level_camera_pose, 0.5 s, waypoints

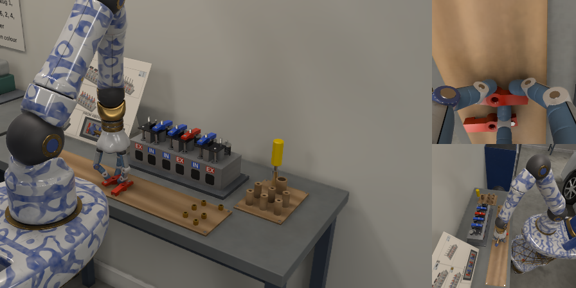R -261 721 1294, 0 100 0, 94 0 33, 21, tips 0 -19 146, 14 7 146, -18 11 147. Base. Camera 737, 2 43 90, 100 -4 0
R435680573500600500594500533021t500500500i500500500m500500500 B500500500

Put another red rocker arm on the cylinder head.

R437663578500600500594500534006t500503498i497500499m506495497
